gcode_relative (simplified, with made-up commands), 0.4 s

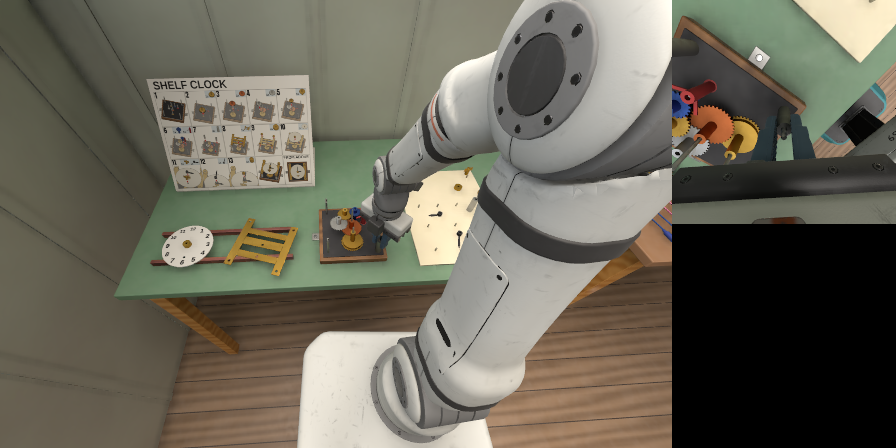R 375 41 59, 0 -1 -100, -70 -71 0, 15. Camera -2 150 625, 60 0 -80, 0 -100 0

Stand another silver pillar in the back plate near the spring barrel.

G91 G1 X-0.3 Y0.0 Z0.2 A0.0 B0.0 C0.0 S29.6
